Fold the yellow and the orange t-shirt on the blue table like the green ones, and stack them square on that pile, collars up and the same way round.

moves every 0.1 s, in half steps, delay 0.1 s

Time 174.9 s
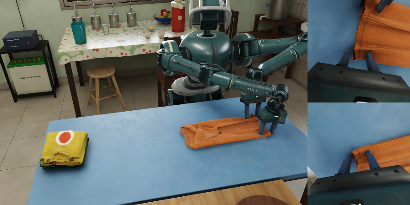C531 R621694494494600507402495481044e557632523 L614693524501596474402496481044e680611559

R496504500501500498491 L496504498500500500491
R496506500 L496504498
R496506500503500499494 L496504498501500498495
R494506500 L494504498
R494506500500500500495 L494504498503500499495
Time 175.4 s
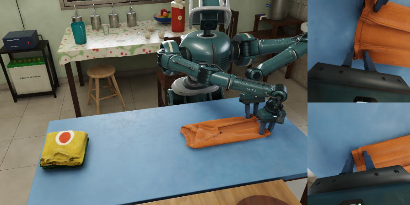C531 R619694494494600507402495481029e556632522 L613693524501596473402495481029e679611558

R494506500500500500500 L494504500
R494506498501498498495 L494506498500500500494
R494506500 L494506498
R494506500502500501494 L496506498500500500495
R492508499 L494506498
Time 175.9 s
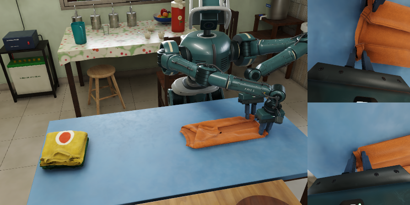C531 R618694493494600507402496481016e553631520 L611693523500596473402495481016e678611557

R494508500502500501493 L494506498501500498493
R492508499500500500493 L494506500501500498493
R494508498 L494506500
hold
R496508498 L498506499502500501500
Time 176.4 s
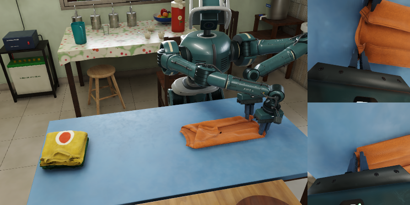C531 R617694493494600507402495481009e552631519 L609693523501596473402496481008e676611555

hold
hold
hold
R490492498503500499500 L494490500501500498500
R484474496502500496500 L488472497502500496500
R478462495502502496500 L481460494502500496500
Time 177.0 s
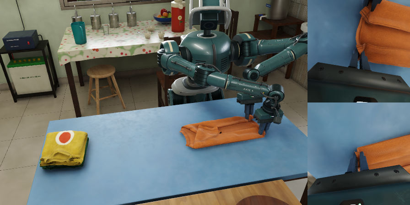C531 R616693493494600508402496481008e550631519 L609693523501596474402496481006e675610555

R477456497502500496500 L478456495500500496500
R478456495502500494500e462468488 L476458494500500494500
R474454494501500492500 L474456496501500492500
R472456495500500494500 L472456495501500492500
R472460495502500494500 L472458495500500494500e460468492
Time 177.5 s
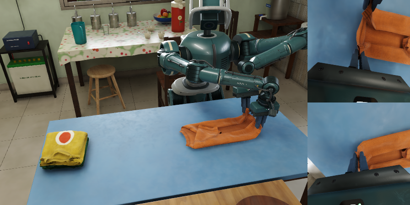C531 R610682492500600508402501481008e540623514 L603681522506597475402501481006e669603553

R472462495502500494500 L473464493502500494500
R470466494501500492500 L473466493502500494500
R472470495 L473470493500500494500
R476474494502500494500 L474474494500500494500
R480480496 L480480496
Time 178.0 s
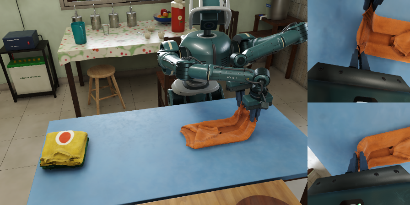C531 R602672490506599509402507481008e529619512 L595671520512596476402508481006e659596550

R482486497502500496500 L482486497502500496500
R490492498 L490492498
hold
R500500500
hold
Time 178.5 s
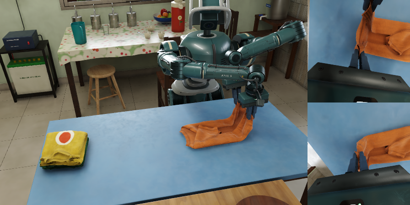C531 R599668489509599510402510481008e524618511 L592668519515596477402511481006e654594549

hold
hold
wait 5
B500496500
B500489500
B500482500
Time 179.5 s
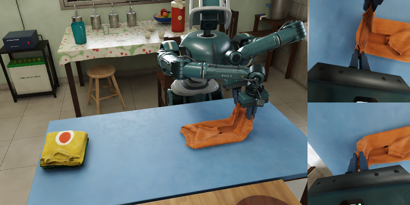C531 R598668489508599510402510481008e524618511 L592668519515596477402510481006e654594549

B501477499
B501472499
B501468500
B500466500
B500465499
